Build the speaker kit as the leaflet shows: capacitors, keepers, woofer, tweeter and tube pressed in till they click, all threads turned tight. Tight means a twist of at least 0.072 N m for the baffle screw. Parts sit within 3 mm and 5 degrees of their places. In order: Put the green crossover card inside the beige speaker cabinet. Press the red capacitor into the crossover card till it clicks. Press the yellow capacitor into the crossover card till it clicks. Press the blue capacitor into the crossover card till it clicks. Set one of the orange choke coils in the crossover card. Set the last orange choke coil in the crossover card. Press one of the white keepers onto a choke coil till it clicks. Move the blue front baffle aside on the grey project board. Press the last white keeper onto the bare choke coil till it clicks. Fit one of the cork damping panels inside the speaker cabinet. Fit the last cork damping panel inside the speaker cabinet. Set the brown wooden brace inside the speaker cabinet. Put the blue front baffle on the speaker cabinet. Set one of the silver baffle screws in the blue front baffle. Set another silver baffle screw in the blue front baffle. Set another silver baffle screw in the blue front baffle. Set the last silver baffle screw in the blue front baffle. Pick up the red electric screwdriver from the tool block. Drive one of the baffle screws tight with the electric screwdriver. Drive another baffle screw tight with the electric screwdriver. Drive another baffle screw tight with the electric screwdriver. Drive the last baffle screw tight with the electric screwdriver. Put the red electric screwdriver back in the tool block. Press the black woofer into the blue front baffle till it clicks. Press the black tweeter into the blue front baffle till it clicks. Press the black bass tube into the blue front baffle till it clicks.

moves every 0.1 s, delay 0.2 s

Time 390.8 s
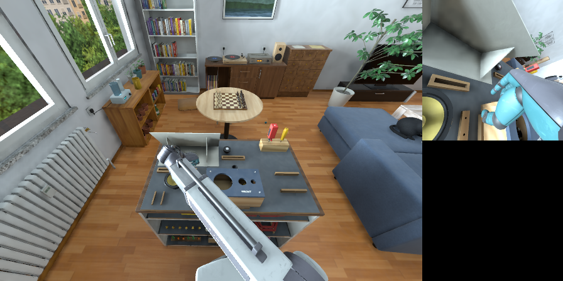C544 R471680382518598489556499583021t515520622i515575623m507536587r491531578l481532571e469628344

R458509494498505499500
R467507495498504499500
R480505497
R492502499
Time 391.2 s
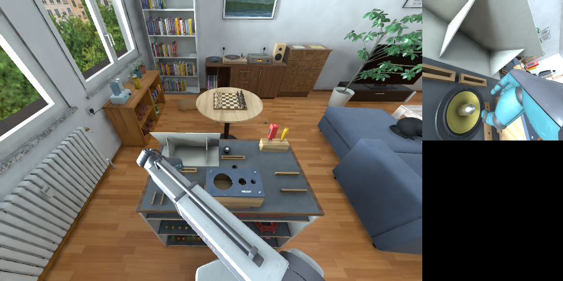C544 R451684378520597485562499578021t515520622i515575623m507536587r491531578l481532571e448632345

hold
R502500501500500500500
R502500501
hold
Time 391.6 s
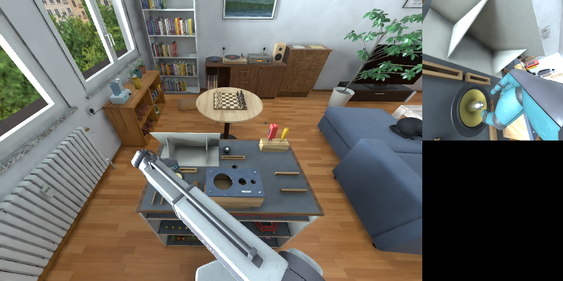C544 R447685378520597484563500578021t515520622i515575623m507536587r491531578l481532571e442633345

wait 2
R501499502
R502499502
hold
R501500501
hold
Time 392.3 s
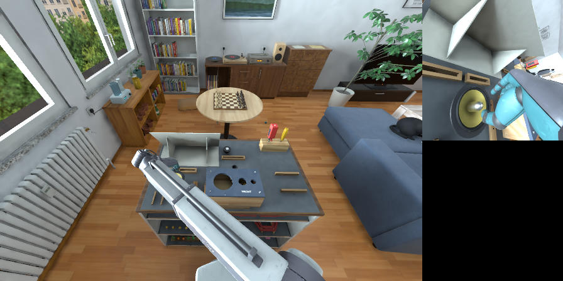C544 R448685378520597484563500578021t515520622i515575623m507536587r491531578l481532571e442633345

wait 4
R499507498
R498514495
R498517496
R499517498
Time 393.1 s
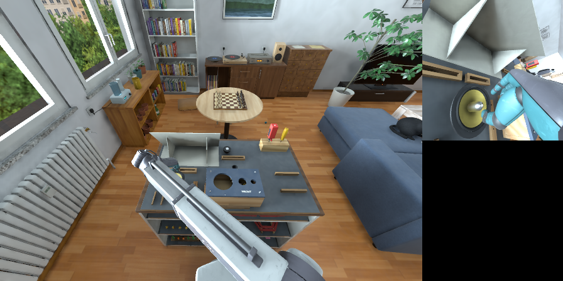C544 R447686378520597484563500578021t515520622i515575623m507536587r491531578l481532571e442634345

R500516499
R501512500
R501507501
hold
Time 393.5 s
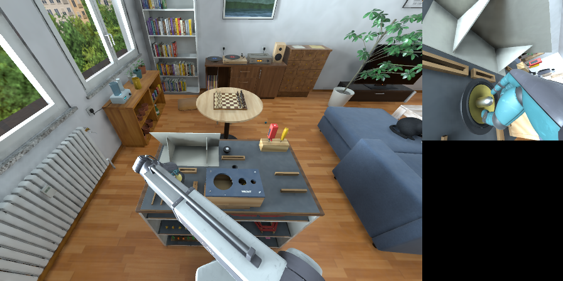C544 R446693376521597484563500578021t515520622i515575623m507536587r491531578l481532571e441641344

hold
hold
Rt500504500i500494500
Rt500505500i500492500
Rt500505500i500492500
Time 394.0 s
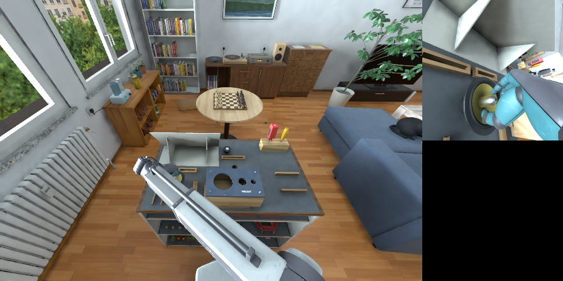C544 R446695376520597484563500578021t515520622i515575623m507536587r491531578l481532571e441642344

Rt500504500i501493499
Rt500504500i501494499
Rt500504500i500501500
Rt500504500i500503500
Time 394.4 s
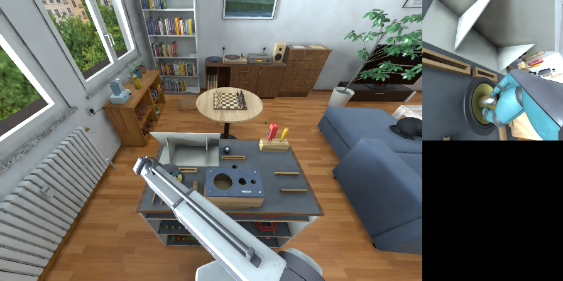C544 R446695376520597484563500578011t515525622i515566623m507536587r491531578l481532571e441642344

Rt500504500
Rt500505500i500503500
Rt500505500i500504500
Rt500503499i500500501l501501500
Rt501513495i501487498m500499497r500500497l501500498
Rt503525488i504474493m500498496r500499496l502499496
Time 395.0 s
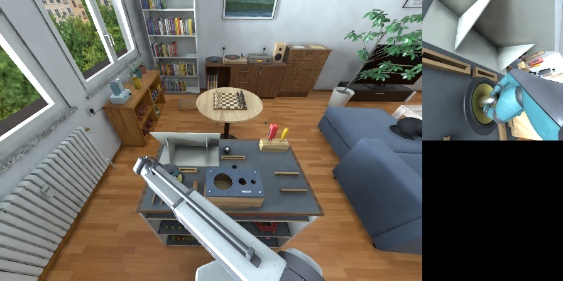C544 R446695376520597484563500578007t515531622i515570623m507536587r491531578l481532571e441642344

Rt504532483i505468488m500498496r500499496l502499496
Rt504532483m500498496r500499496l502499496
Rt504532483i504469488m500498496r500499496l502499496
Rm500499496r500499496l501499496
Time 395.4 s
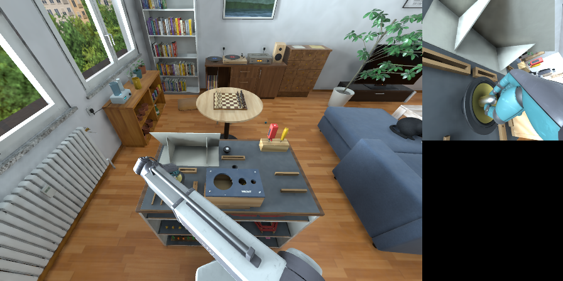C544 R447695376520597484563500578002t515533621i517566622m507534583r492530575l483531567e441642344

Rt505532483m500499496r500499496l501499496
Rm500499496r500499496l501500497
Rm500499496r500499496l501500497
Rm500499496r500499496
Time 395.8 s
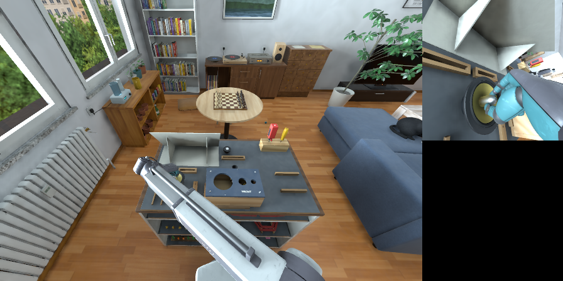C544 R446695376520597484563500578000t515534621i516566622m507533578r492529570l484530561e441642344

R502491501
R503476501m500500497r500500496l500501499
R509462499500502500500
R519453497500505500500
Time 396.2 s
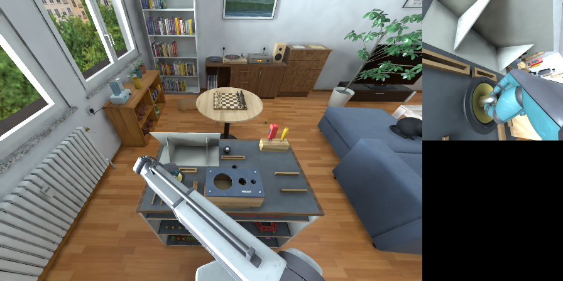C544 R447693376520597484563500578000t516534621i516566622m507532574r492528567l484530558e441641343

R531454496500507500500m500501498r500500497l500501500
R540462495500508500500
R545468494500509500500
R548471493499510500500
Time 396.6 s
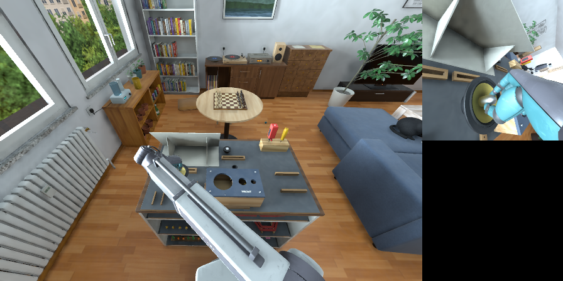C544 R456675374519597483569500573000t516534621i516566622m507532571r492528565l483531557e448627343

R549473493499510500500
R550476493500510499500
R551480492500511499500
R553484492500511499500
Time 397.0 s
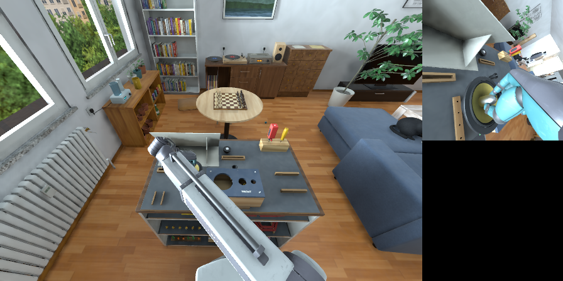C544 R477663371515597480578501562000t516534621i516566622m507533570r492528564l483531557e465616342

R554488492500511499500
R555491492500512499500
R552497493500511499500
R549506493500510499500
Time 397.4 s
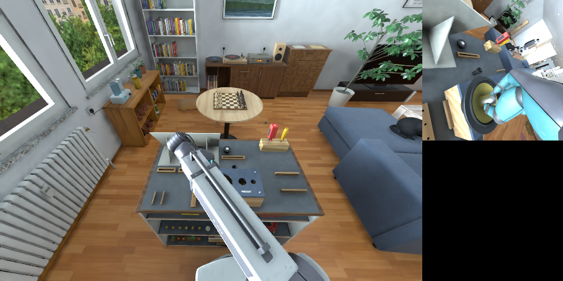C544 R499658367512597478587500548000t516534621i516566622m507533570r492528564l483531557e483611341

R538516495499508499500
R522526498
R509530500500501499500
R503527501
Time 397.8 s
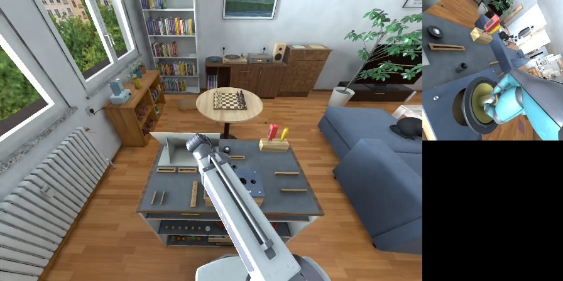C544 R517662364509597476593500536000t516534621i516566622m507533570r492528564l483531557e499613340

R501518501
R500507501
hold
hold
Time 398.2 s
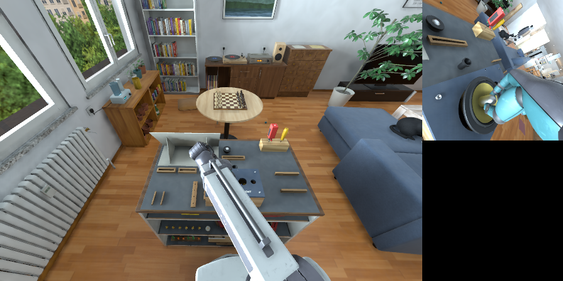C544 R518673364510597476593500536000t516534621i516566622m507533570r492528564l483531557e500623340

Rt502532483i505468488m500500499r499501499
hold
hold
hold
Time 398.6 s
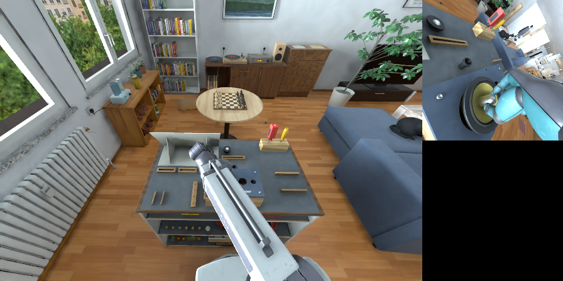C544 R518673364510597476593500536000t516534621i517566623m507533570r492529564l483531557e500623340

Rt505531484
hold
hold
R501499500t507531484i503467487
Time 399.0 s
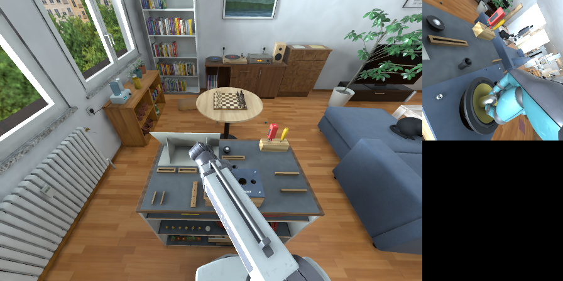C544 R518673364510597476593500536000t513535621i518566623m507533570r492529564l483531557e500623340

R500501500
R500503499
R499504499
R499503499
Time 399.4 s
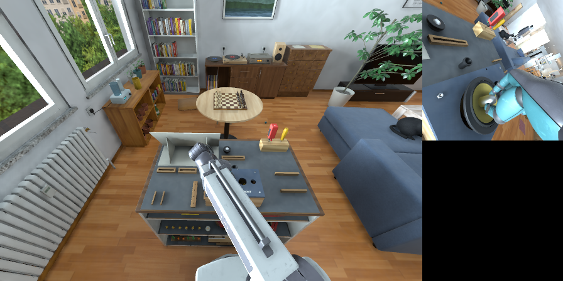C544 R517674364510597476593500536000t515534621i518566623m507533570r492529564l483531557e500624340

R500503500
R501503500
R501504501
R501504501
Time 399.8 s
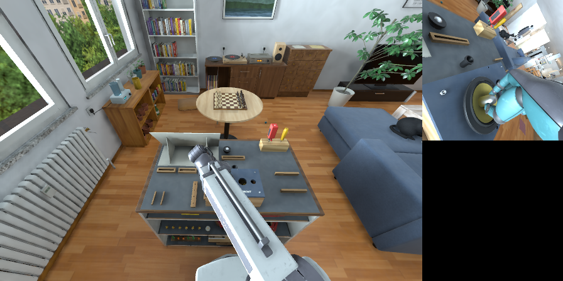C544 R517676363510597476593500536000t515534621i517566623m507533570r492529564l483531557e500626339

R501504501t507532483i504468487
R501504501
R501503501
R501503501
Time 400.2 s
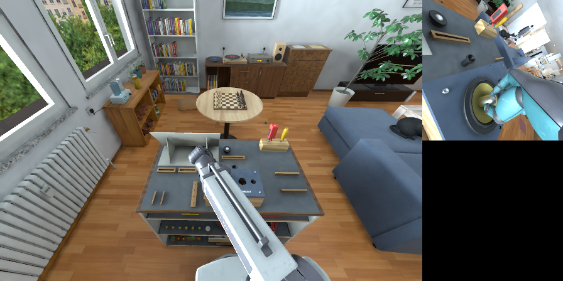C544 R517679363510597476593500536001t517534622i516566622m507533570r492529564l483531557e500628339

R501503501
R501498501
hold
Rt504532483i506469488
hold
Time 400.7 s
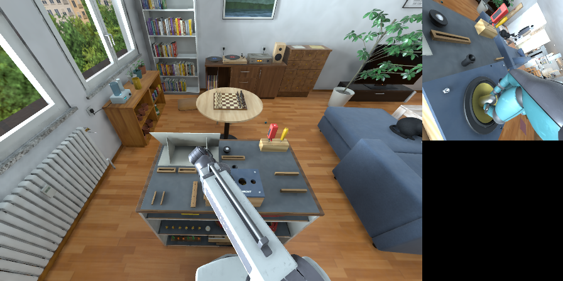C544 R517679363509597476593500536000t517534621i515566622m507533570r492529564l483531557e499628339

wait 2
R502500501
R502502501
R501504501t503532483
R501506501
R502508501
R502510501t503531484i506468488
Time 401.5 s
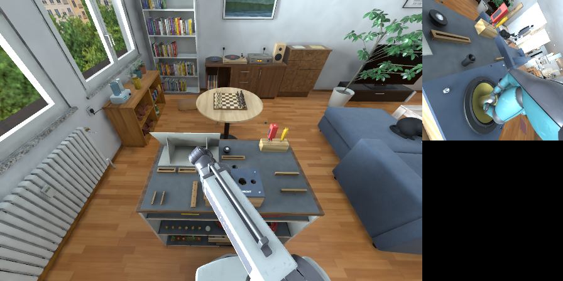C544 R517679363510597476593500536000t517534621i515566622m507533570r492529564l483531557e500628339

R502512501
R502513501
R502512501
hold
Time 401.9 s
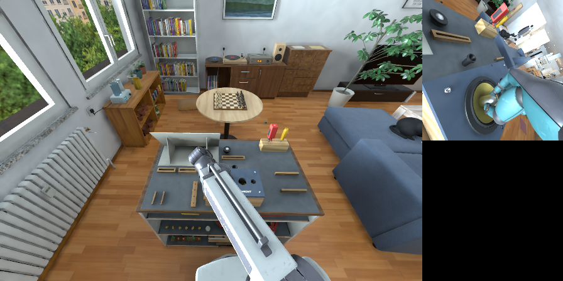C543 R517681366510597477593499538000t516534621i515566622m507533570r492529564l483531557e500630342

hold
R502505500
R502501500
R502501500
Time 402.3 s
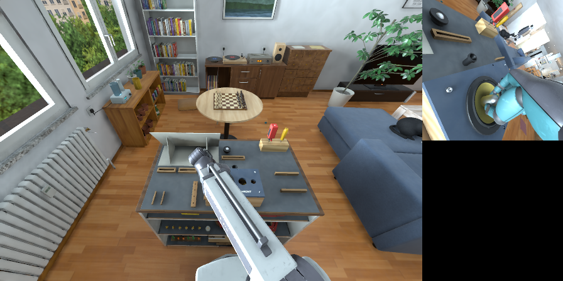C543 R517682366510597477593499538000t515534621i515566622m507533570r492529564l483531557e500630342

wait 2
Rt502517494i503483496r500500499
R502500501t499500500i500499500r500500501
R502499501t500499500i500501500r499500500
R502499501r500500499
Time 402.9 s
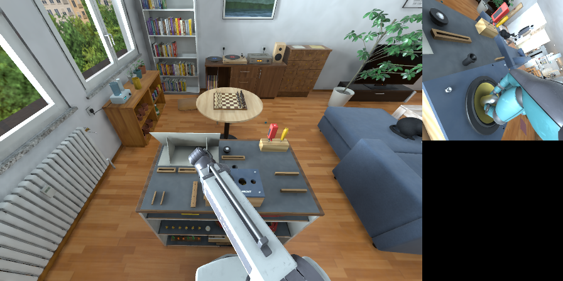C544 R517681363510597476593500536001t515533621i516566623m507533570r492529564l483531557e499630339

R501499500t500501499i500501500r500500499
R501499500t500500499i500501500
Rt500496499i500505500m500500501r500500501l500500501
Rt500491500i500508500m500502505r500500503l499501504
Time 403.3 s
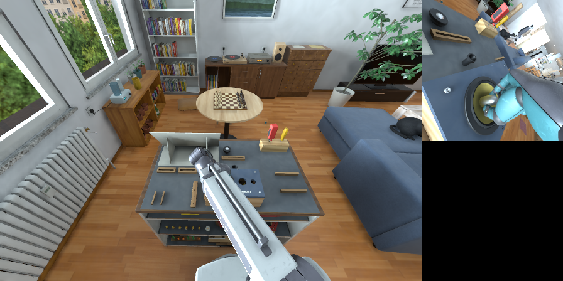C544 R517680363510597476593500536005t516531622i515568623m507533570r492529565l483531557e499629339

Rt500490500m499501510r499502509l500500506
R501500501t500494501m499502512l500500509
R501498501t500496501i500504501m500501507r500501506l500500506
R501487501t500495500i500506500m500502504r500501505l500501504
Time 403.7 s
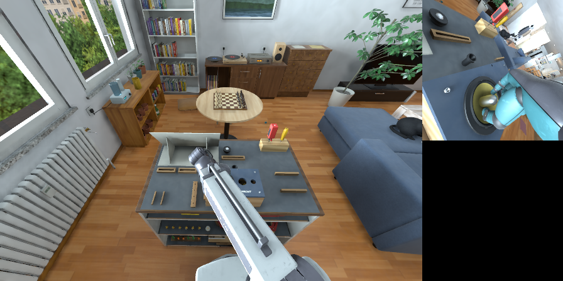C544 R517680363510597476593500536018t515522621i515575623m507534577r492530571l482532562e499629339

R501475501t500492500i500509500m500501503l500501502
R502464503500499501500t500490500i500510499m500501503r500501503l500501504
R502460507501497501500t500489500i500511498m500501503l500500504
R504476515502491501500t500490500i500509498m500501503
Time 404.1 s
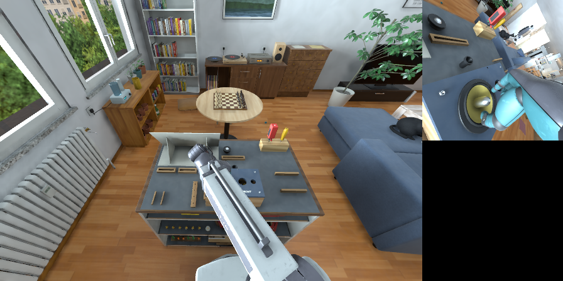C544 R517673363509597476593500536030t515515622i515583623m507535584r491531577l482532567e499625339

R505497524502485502500i500504499
R506510528503482502500
R506514529503481502500i500498500
R506514529503481503500
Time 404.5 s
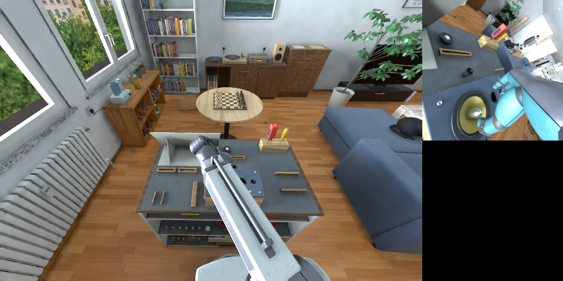C544 R518665371511597480586501551046t515504622i515593621m507536587r492531578l482532570e502616340

R507513529504481503500
R507512529504481503500
R507512529503481504500
R506512529503482504500
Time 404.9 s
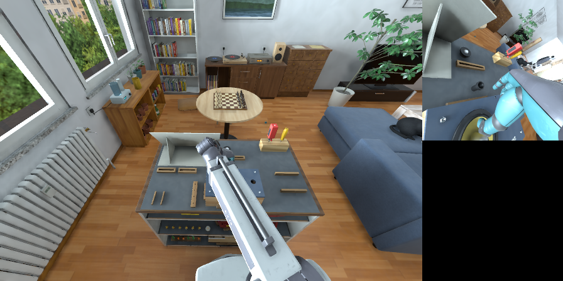C544 R520671383512599488569501572046t515503622i515591621m507536587r492531578l482532570e507620343

R506511529503482504500
R507510529503481504500
R507510529503481504500
R507510529502481505500
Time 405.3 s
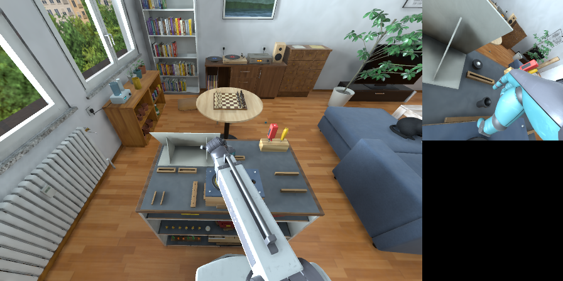C544 R522675395509599493547501588046t515503622i515591621m507536587r492531578l482532570e515624347

R507509529502482505500
R507509529502482505500
R507510529501481505500
R507510529501481505500
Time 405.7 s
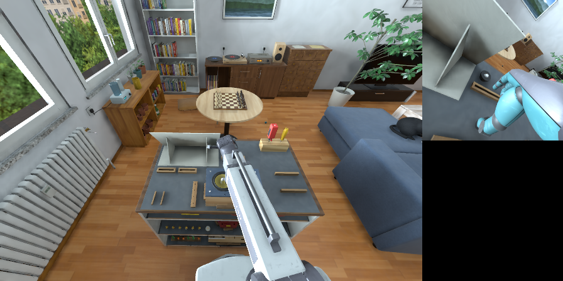C544 R525679407504600498521501598046t515503622i515591621m507536587r492531578l482532570e524627355

R507510530501482505500
R507510530501482505500
R507510530500481505500
R507510530500481504500
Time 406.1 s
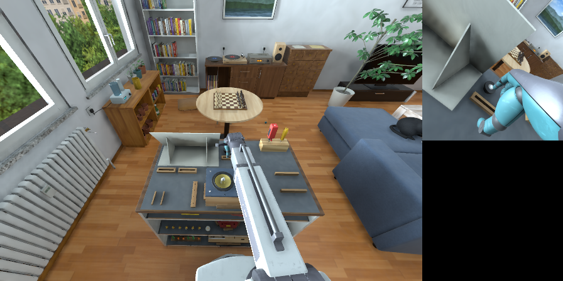C544 R527683420499600499493501600046t515503622i515591621m507536587r492531578l482532571e534630366

R507510530499482504500
R506510529499482505500
R506509529499482505500
R507509529499483505500
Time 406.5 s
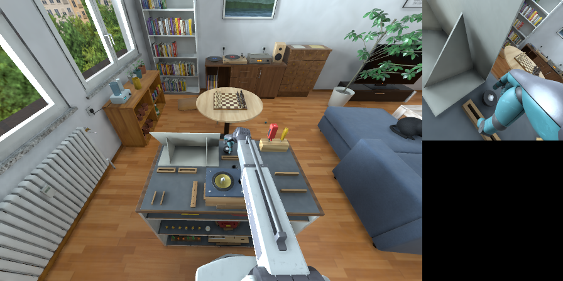C544 R529687432494600496466501594046t515503622i515591621m507536587r492531578l482532571e544634381

R506511527499484504500
R504516518499489503500
R503519510499494502500
R502513504
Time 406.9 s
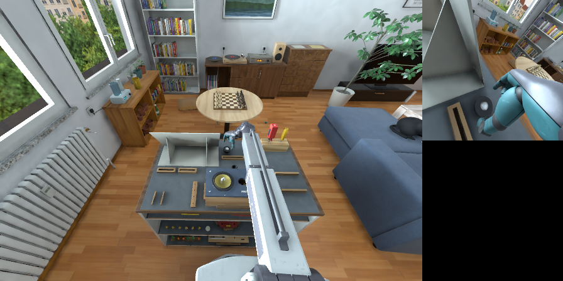C544 R531691443490599493444500583046t515503622i515591621m507536587r492531578l482532571e553639399

R501505501
hold
hold
hold
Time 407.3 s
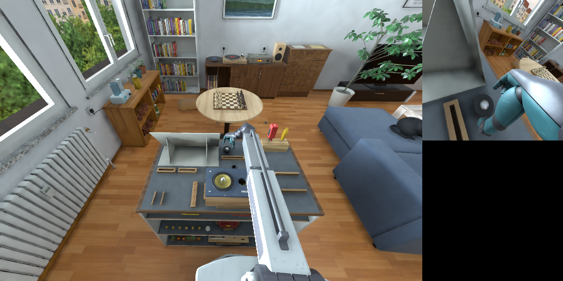C544 R532696445489599492442500581046t515503622i515591621m507536587r492531578l482532571e555644403

hold
R500500500
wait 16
R500501500500499500500
R500510501
R500520503
R501522503
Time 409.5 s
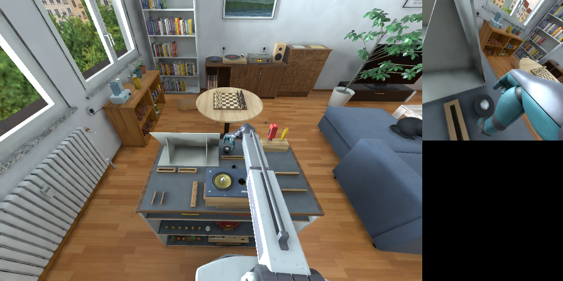C544 R531696445489599492441500581046t515503622i515591621m507536587r492531578l482532571e555644403

R501518501
R501511500
hold
hold
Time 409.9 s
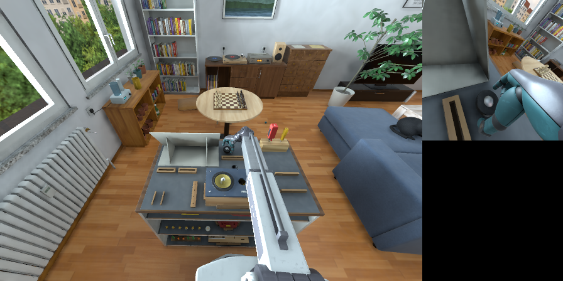C544 R531705445489599492441500581046t515503622i515591621m507536587r492531578l482532571e555651404

R500499500
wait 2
Ri500491501
Rt500504500i500486501
Ri500486501
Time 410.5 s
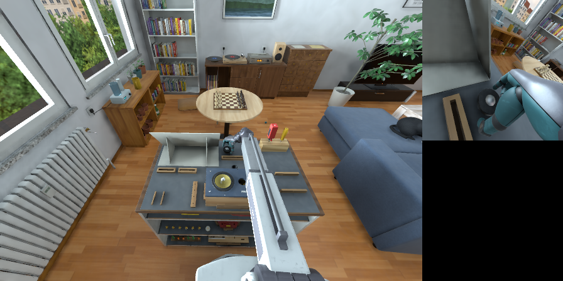C544 R531706445489599492441500581046t515503622i515591621m507536587r492531578l482532571e555652404

Rt500504500i500494500
Rt500503500i500499500
Rt500503500
Rt500501500i500496500
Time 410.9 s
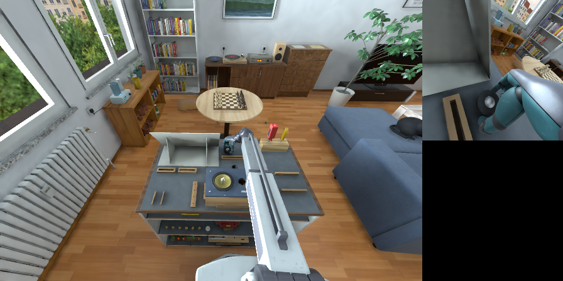C544 R531706445489599492441500581036t515507622i515578623m507536587r492531578l482532571e555652404

Rt500510500i501486500m500499497r500499497l501500498
Rt501519498i502477497m500498496r500499496l501499496
Rt502524496i503473495m500498496r500499496l502499496
Rt502524496m500498496r500499496l502499496
Rt502527494i503471494m500498496r500499496l502500496
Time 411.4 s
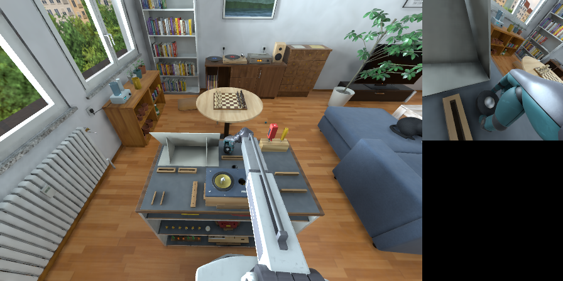C544 R531705445489599492441500581031t515509622i515576623m507535584r492531576l482531568e555652404

Rm500498496r500499496l501499496
Rm500499496r500499496l501499496
Rm500499496r500499496l500499496
Rm500499496r500499496
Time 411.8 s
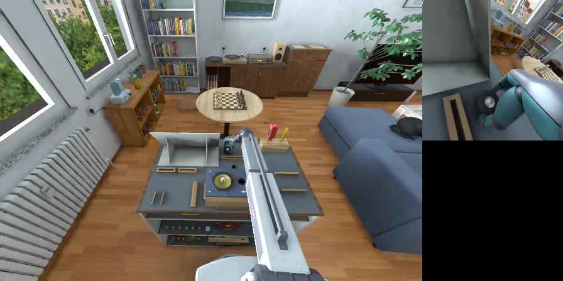C544 R531705445489599492441500581029t515511623i515577623m507533579r492529572l484530562e555652404

R500491501m500499496r500499496l500501498
R500478501m500499496r500499496
R501468500
R501464500t501525495m500500497r500500497l500501499
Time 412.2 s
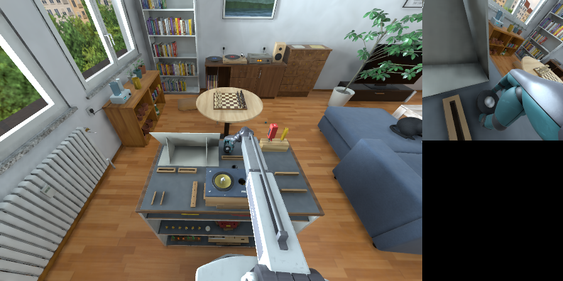C544 R531703446489599492441500581028t516511623i515577623m507532574r492528567l483530558e555651404

R501473500
R500488500
R500498500500500500500t500525494m500501499r500501498
hold
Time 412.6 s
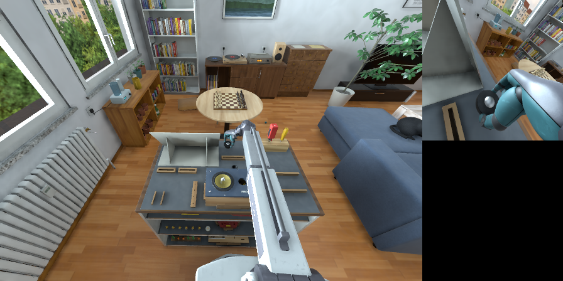C544 R531691445489599492441500581028t516511623i515577623m507531571r492528565l483531557e555639404

R501499500
B494500500
B481500500
B465501500
